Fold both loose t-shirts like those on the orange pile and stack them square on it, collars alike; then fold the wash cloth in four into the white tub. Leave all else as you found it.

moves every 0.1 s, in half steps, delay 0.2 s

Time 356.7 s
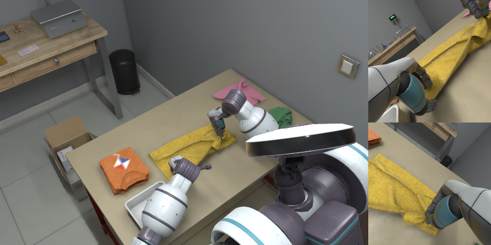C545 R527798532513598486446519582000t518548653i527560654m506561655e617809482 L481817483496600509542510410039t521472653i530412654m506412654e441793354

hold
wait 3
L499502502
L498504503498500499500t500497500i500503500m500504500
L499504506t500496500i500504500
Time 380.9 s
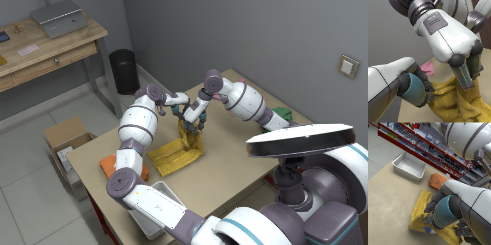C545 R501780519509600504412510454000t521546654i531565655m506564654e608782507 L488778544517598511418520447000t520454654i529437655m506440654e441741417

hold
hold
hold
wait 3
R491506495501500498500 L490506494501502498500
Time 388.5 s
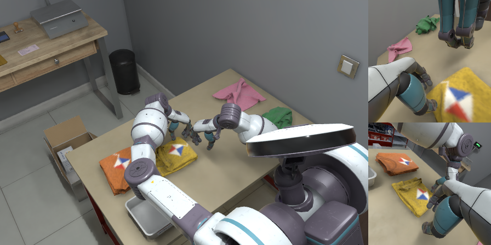C545 R509792510499600500422500563040t522528653i530588655m506588654e622805487 L480813541489599490412485455040t521473653i530412655m506412655e454745428

R515504518501518498500 L503520499
R507504511500510500500 L500510500
L500504500
R500500500
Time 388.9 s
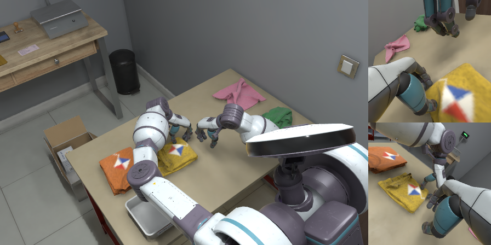C545 R512793514500600500432500573040t522528653i530588655m506588654e624805486 L481818541489599490412485455040t521473653i530412655m506412655e455748428

hold
Lt500498500i500502500m500502500
L497504498t500495500i500505500m500505500
L495506497
L493508496t500495500i500505500m500505500
L492506498t500496500i500505500m500505500
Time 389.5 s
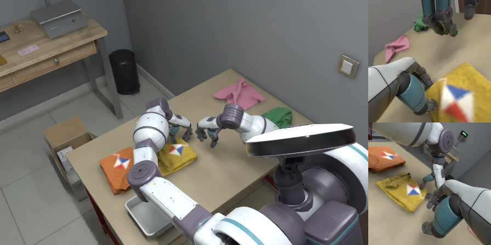C545 R513793514500600500432500573040t522528653i530588655m506588654e624805486 L480818541489599490412485455034t522470653i530415655m506415655e455748428

Lt500496500i500505500m500505500
L495504497t500496500i500505500m500505500
L495504497t500496500i500506500m500505500
L493504496t500495500i500506500m500506500
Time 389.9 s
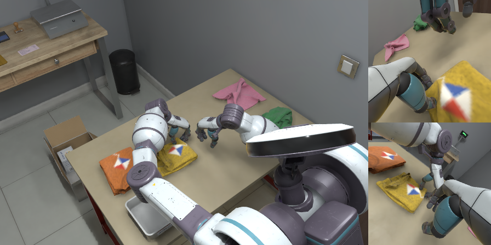C545 R513793514500600500432500573040t522528653i530588655m506588654e624805486 L479819541489599490412485455025t522466653i530420655m506421655e455748428

L495504497t500495500i500506500m500506500
L495504497t500495500i500507500m500506500
Lt500494499i500507499m500506499
L494506499t500494499i500508499m500507499
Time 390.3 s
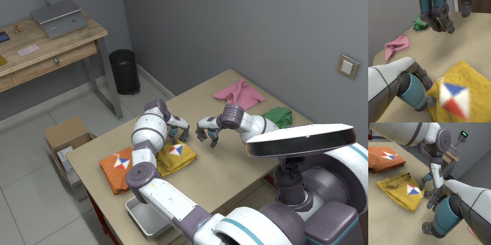C545 R513793514500600500432500573040t522528653i530588655m506588654e624805486 L478819540489599490412485455015t522462654i530426655m506426655e454748427

Lt500498499i500508499m500507499
hold
Li500502499m500507499
Lt500498500m500507499
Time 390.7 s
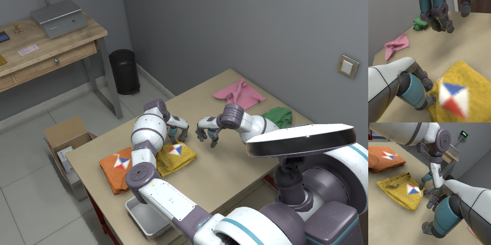C545 R513793514500600500432500573040t522528653i530588655m506588654e624805486 L478819540489599490412485455009t522461654i530431656m506432655e454748427

Lt500496500i500504499m500502499
L498504499t500492498i499508498m500502498
Lt500488497i499511497m500503497
Lt500488497
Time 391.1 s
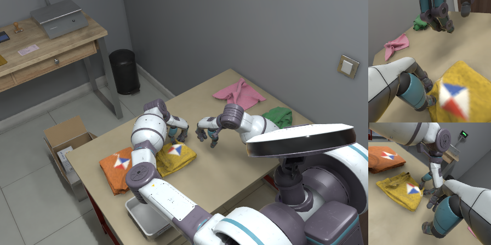C545 R513793514500600500432500573040t522528653i530588655m506588654e624805486 L478819540489599490412485455008t522462654i530432655m506435656e454748427

hold
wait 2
R499502509500502500500 L492502505500496500500t501482495i500512496m501506498
R498504520500506500500 L487500511501492498500t502473491i499518493m501509496
R499504530500508500500 L481498517499488497500t502471489i499520491m501510495
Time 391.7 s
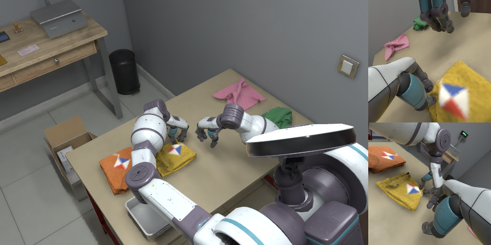C545 R513793514500600500432500573040t522528653i530588655m506588654e624805486 L478819540489599490412485455006t522461654i530434655m505435655e454748427

R498504531500510500500 L477496519499484497500t502471489i499520491m501510495e503490506
R497504533500512500500 L474492520499482497500i500520491e503488506
R494504534500512500500 L473492519502482497500e501492503
R492504533500512500500 L474494517502482497500t503471490m501510495
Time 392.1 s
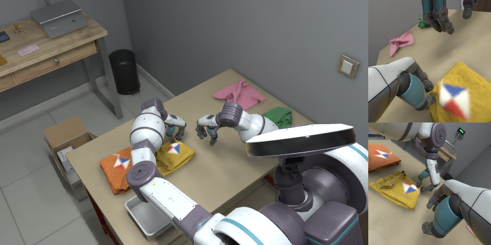C545 R512794520500600500436500577040t522528653i530588655m506588654e622805487 L474818543491599488416486447003t522460653i530435655m506436655e455747429

R490506529500512500500 L475498515501482498500i503521492
R487506527500510500500 L476500514499482497500
R483504525499510502500 L474500513499480497500t504470489
R484504523498510503500 L472500512501480498500m500510495
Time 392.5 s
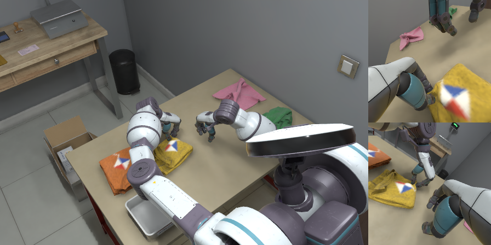C545 R510795526500600499443501582040t522528653i530588655m506588654e619804488 L469817547495599488424488437003t520460653i525436655m506437654e456746430

R482504522498508503500 L472502509501482498500i503521491
R482504522496508502500 L471502506499482497500
R482504522496508502500 L471500506499482497500t504469489
R483504520496508502500 L469500505499482497500m502510495
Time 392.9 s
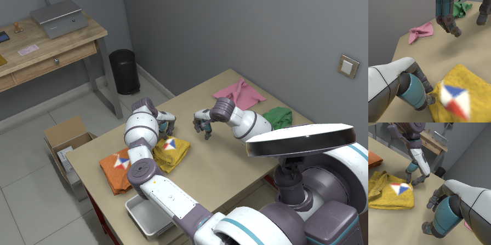C545 R507796531498600497449501586040t522528653i530588655m506588654e614804488 L464817549499599487433489427002t521460654i529437655m505437654e455746429

R482504519498510503500 L468500502499482497500t503468489
R481504517498510503500 L468502500499482497500
R481504517496508502500 L468502500500480500500
R482504515496508502500 L469500498500482500500m501511495
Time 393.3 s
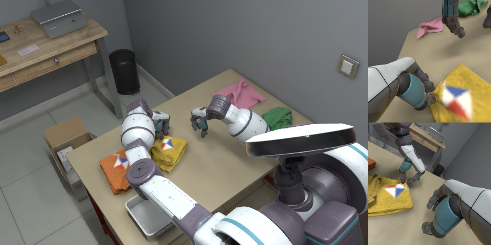C545 R503797535496600495455503589040t522528653i530588655m506588654e610804488 L457816550503599486443490419002t522460654i533438655m505437655e454746428

R482504515496508502500 L472500497499484497500
R484502511498506503500 L475500495499486497500
R488500509499506502500 L481502496501490498500m502511494
L489502498500494500500
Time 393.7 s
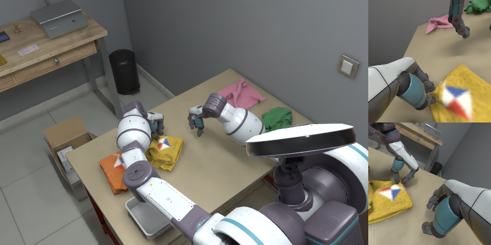C545 R499797538494599492459505591040t522528653i530588655m506588654e605804488 L451816550506599486454490412002t521460654i533438655m504437655e452746426

R497500501
L500500500
hold
hold
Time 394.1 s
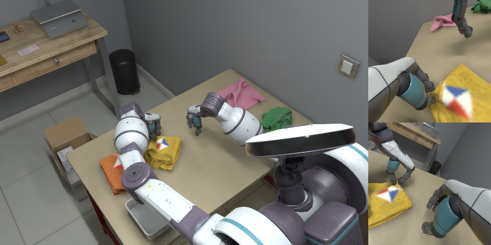C545 R498797539493599492461505592040t522528653i530588655m506588654e604804488 L450817549507599486457490410002t521460654i533438655m505437655e451746425

hold
R485504503497502501500
R470508508496506502500
R456512511494510503500
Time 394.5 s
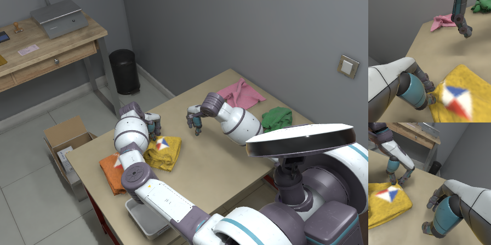C545 R497797539493599491462505592040t522528653i530588655m506588654e603804488 L449816549507599486457490410002t521460654i533438655m505437655e451746425

R451516513492512502500
R452520511492512502500 L500500500
R454526510494512503500
R460528509494512503500
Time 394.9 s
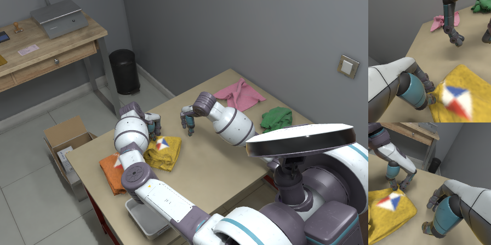C545 R487801541490599486469511594040t522528653i530588655m506588654e593803487 L449817549507599486457490410002t521460654i533438655m505437655e451746425

R461530507494512503500
R465534505496510502500
R466538503497506501500
R473542503
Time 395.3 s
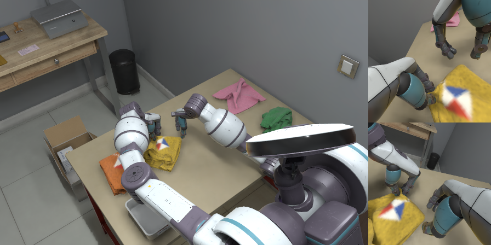C545 R479807543487598482476515596040t522528653i530588655m506588654e586804484 L449816549507599486457490410002t521460654i533438655m505437655e451746425

R478544501
R487542499
R495534501
R500520500
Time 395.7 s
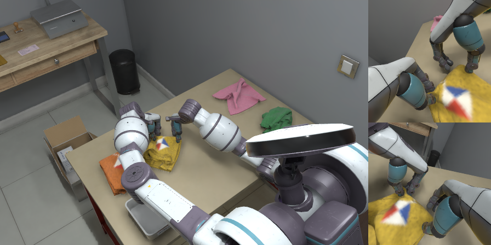C545 R474816543488597481477516596040t522528653i530588655m506588654e583805482 L449817549507599486457490410002t521460654i533438655m505437655e451746425

hold
hold
hold
hold
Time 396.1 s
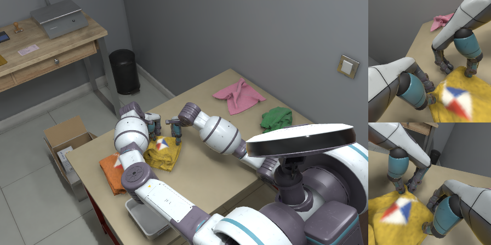C545 R474818543487597482477515596040t522528653i530588655m506588654e584806481 L449816549507599486457490410002t521460654i533438655m505437655e451746425

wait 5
Rt499501500
R500502500t500503500i500497500m500497500 Lt503467488
R502506497t500504500i500495500m500495500
R501510494t500504500
R501510494t500504500i500495500m500495500
R501510494t500504500i500495500m500496500
R501510494t500504500i500495500m500496500
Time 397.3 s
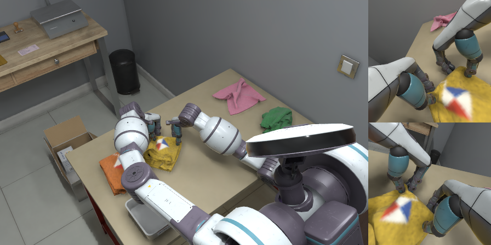C545 R475819542487598482477515596031t522532653i530583655m506582654e584807480 L450816549507599486457490410002t521460654i533438655m505437655e451746425

R501508494t500504500i500495500m500497501
R501508494t500504500i500495500m500497501
R501508494t499504500i500495500m500497501
R501508494t499505500i500494500m500496501
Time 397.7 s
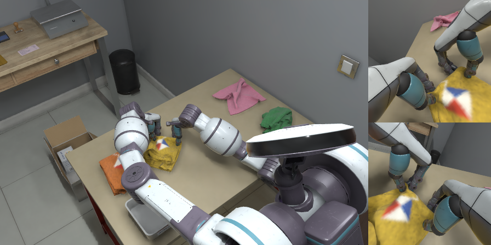C545 R475819541487598482477515596022t522535653i530578655m506577654e585807480 L450816549507599486457490410002t521460654i533438655m505437655e451746425

Rt499505500i500494500m500496501
R500508496t500505500i500494500m500496501
Rt500506499i500493499m500496500
Rt500507499i500493499m500495500
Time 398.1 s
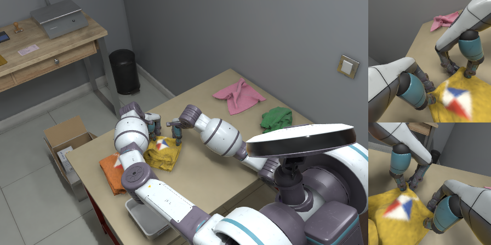C545 R475819541487598482477515596012t522539654i530572655m506571654e585807479 L450816549507599486457490410002t521460654i533438655m505437655e451746425

Rt499502499i500493499m500495500
Rm500495500
Ri500498499m500495500
Rm500495499
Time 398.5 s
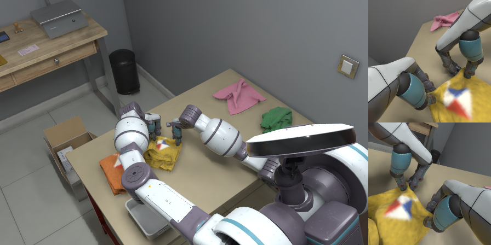C545 R475819540487598482477515596008t522539654i530568656m506568655e585807479 L450816549507599486457490410002t521460654i533438655m505437655e451746425

R499506497m500495499
Rt500506499i500495499m500499499
Rt500509498i500492498m500499499
Rt500512497i500491497m500498498
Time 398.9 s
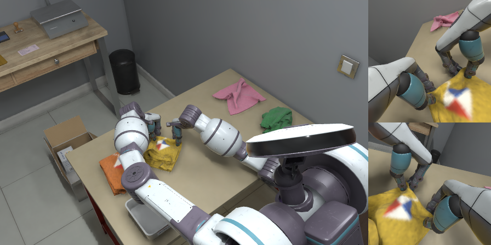C545 R475820540487598482477515596008t522538654i530568655m506564655e585807479 L450816549507599486457490410002t521460654i533438655m505437655e451746425

hold
hold
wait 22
R500494496502500501500t500513496i499491497m500496498 L499492497e490490494
R500480493503500502500t501521494i499486495m500493497 L499480495501500498500
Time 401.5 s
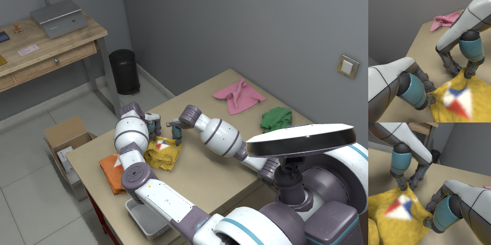C545 R475820540487597482477515596006t522540653i530566655m506565654e585807479 L450816549507599486457490410002t521460654i533438655m505437655e451746425

R501468491506498501500t502528490i499481492m501491495e505496508 L496470491504500498500
R500462488506498501500t502525492i499484493m501492496e504492509 L495466488
R501458487506498501500t501518494i497488495m501493497e502492508 L496462486504500498500
R499454486508498502500t500513496i496492497m500495498e499494506 L496458486
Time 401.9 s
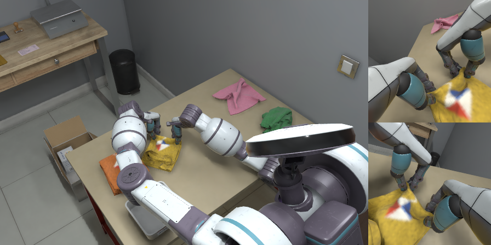C545 R475814539486598485477511597003t523541653i533564655m506565654e586807480 L449811547507599487457492410002t521460654i533438655m505437655e446744422

R500448484508498502500e498494508 L497456482504500498500
R501444482508498502500 L496450479505500496500
R502442480509496501500t501514496 L496448475506498497500
R501442479510492499500i499490496 L495444474508496498500
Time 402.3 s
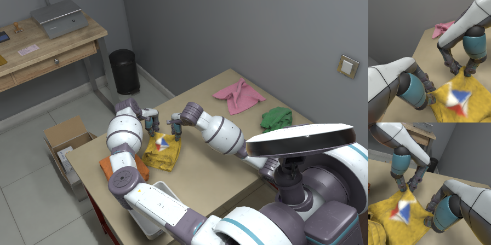C545 R475803536484598491475505597004t522541653i530566655m505565655e585806482 L449802544509599490457495410002t521460654i533438655m505437655e440741415

R503442479511490497500 L497444470509494496500
R503444479511490497500 L498442468509492496500e457482442
R504446477510490499500 L500442468511492497500e458480441
R504444477508490498500 L500440465511494497500e463482441
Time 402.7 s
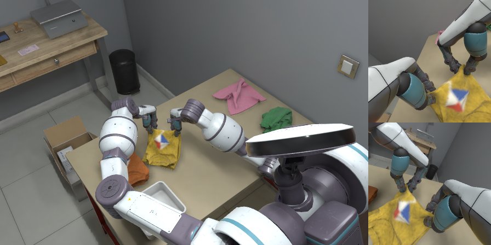C545 R475792532486599498470498595004t522541653i530566655m505565655e584803485 L448791538511599497461501408002t521460654i533438655m505437655e431738404

R504444477508490498500 L501444463511494497500e466486443
R503446476511490497500 L498446464511494497500
R501450475511490497500 L496448463511494497500
R498450476510490499500 L495448462511492497500
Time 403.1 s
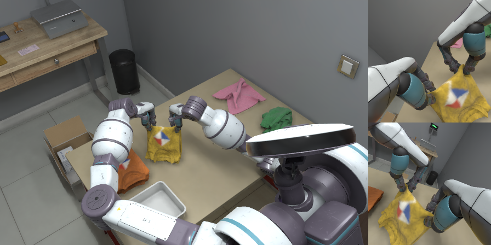C545 R476780527487599504463491592004t522541653i530566655m505565655e583800488 L449779531512599506465509407002t521460654i533438655m505437655e424735392

R495450476508488498500 L494448459510488499500
R494450475510484499500e491476520 L492450458508486498500
R492448474509482501500e492476521 L489448456508484498500
R490450473509482501500t501515496i499489496m501494498 L488448453509482501500
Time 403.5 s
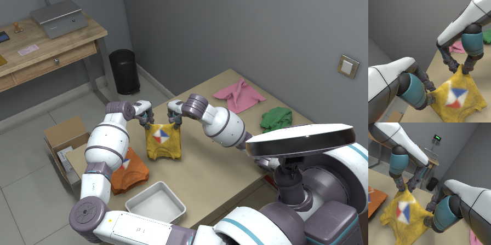C545 R475769522487599511455485588004t522541653i530566655m505565655e581796491 L448768524512598514473517405002t521460654i533438655m505437655e418732380

R487452471507480500500t501518495i499487495m501493497 L486450452509480501500e478470434
R483456469507480500500t501520493i499485494 L484456451509482501500
R480462472509480501500t501523492i500483493m501491496 L481464449509482501500
R476474470509480501500t502525491i500481492m501491495 L478472450507482500500m502512494
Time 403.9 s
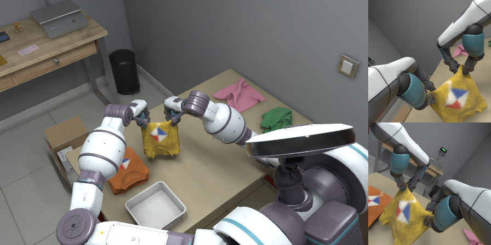C545 R472758516485598516442479579003t523542653i529566655m506565655e578791494 L444758513508597523487524404002t520460654i533438655m505437655e413727366

R473482470506482501500t502528490i499479491m501490495 L477480452505482499500
R472488472502484501500 L476488454503484499500
R470492473499484502500m500490495 L475494453502484501500
R468492472499484502500 L470494452500484500500
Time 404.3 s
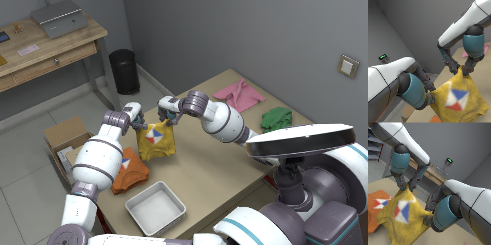C545 R467755511483597517434476571002t524543653i532566655m507565655e575789495 L440754504506596527498527404002t520460654i533438655m506436656e411726353

R464494470500484500500 L469494450500484500500e497488450
R462494466502482501500 L468492448500484500500e498486448
R460494465502482501500m501490495e480490498 L466494447500484500500
R459494464500484500500e485478510 L465496449500484500500
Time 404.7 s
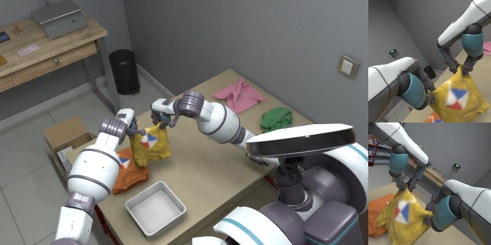C545 R458753504480597516425475561002t524543653i531566655m506564655e570788494 L432752493502596528511528405002t520460654i533438655m506436656e410724342

R456496465499484502500e489470519 L462496450500484500500
R456498465499484502500i498478491e486476512 L464496451500486500500
R456498465499486502500e478484501 L463498453499486502500
R458496466499486502500e483478506 L464498455499488502500
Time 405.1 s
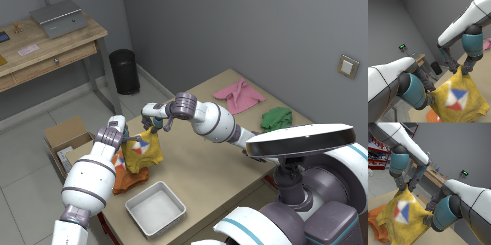C545 R451753497479597514419475553002t524543653i529567656m506563655e567783496 L426752484499596529520529406002t520460654i533438655m506436656e411723331

R460500469500488500500e491470516 L466500459500488500500
R466500475500490500500t502528489m500491495e490476513 L469500466500490500500
R469500477499490502500e486486504 L472498469500490500500
R473502479499492502500e491486507 L476500474500492500500
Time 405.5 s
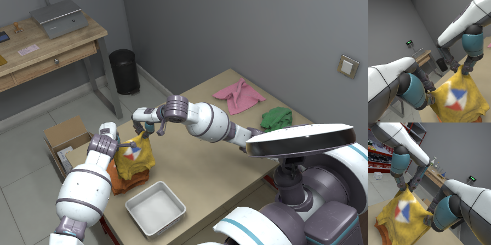C545 R441752490478597512415475545002t523543653i525566655m506563654e563778498 L418751475496596529529529409002t520460654i533438655m506436656e412722322

R484498488e498486508 L485498482
R495500497500498500500e501492505
hold
hold
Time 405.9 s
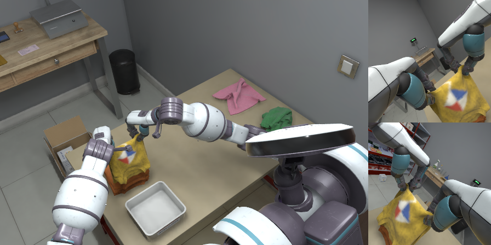C545 R438752487477597512413474542001t523543653i525566655m505563654e562775499 L415751472495596529531529410002t520460654i533438655m506436656e413722318

R501500503499500502500
hold
hold
L500500500
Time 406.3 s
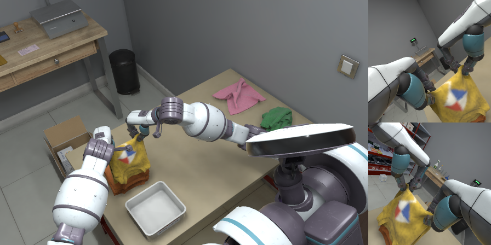C545 R438752487477597511413474543001t523543653i525566655m505563654e562775499 L415751472495596529531529410002t520460654i533438655m506436656e413722318

hold
hold
hold
hold
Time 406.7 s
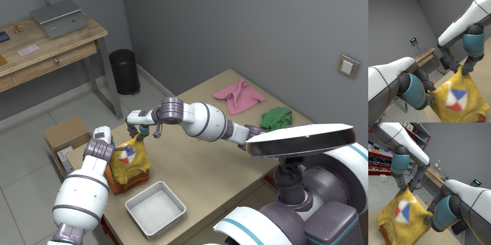C545 R438752487476597511413474543001t523543653i525566655m505563654e562776499 L415751472495596529531529410002t520460654i533438655m506436656e412722318

hold
hold
hold
hold
